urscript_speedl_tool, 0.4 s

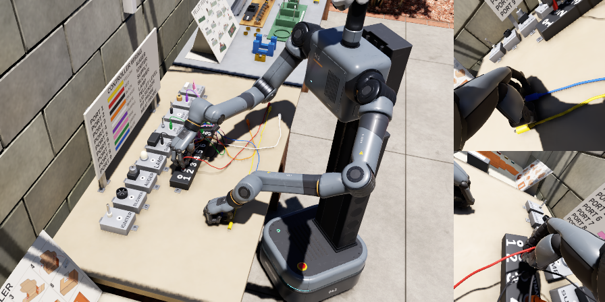R -130 1288 1373, -1 99 -13, -71 -10 -70, 3, tips 17 34 123, 24 53 125, 6 54 124, -14 43 57. L 9 1362 1156, 3 100 -1, 99 -3 -13, 10, tips 18 -28 108, 26 -65 109, 6 -44 75, -13 -40 67. Base. Camera 1361, 2 66 75, 100 -3 0

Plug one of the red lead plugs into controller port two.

speedl(in_tool([-0.006, -0.005, 0.026, 0.00, 0.00, 0.00]), a=5) # right
rq_move(255) # right
set_thumb([0.002, 0.009, -0.002]) # right
set_index([0.000, -0.006, -0.001]) # right
set_middle([0.000, -0.003, 0.000]) # right
set_ring([0.000, 0.000, 0.000]) # right
speedl(in_tool([0.000, 0.000, 0.000, 0.00, 0.00, 0.00]), a=5) # left
rq_move(228) # left
set_thumb([0.000, 0.000, 0.000]) # left
set_index([0.000, 0.000, 0.000]) # left
set_middle([0.000, 0.000, 0.000]) # left
set_ring([0.000, 0.000, 0.000]) # left
set_base([0.000, 0.000, 0.000])
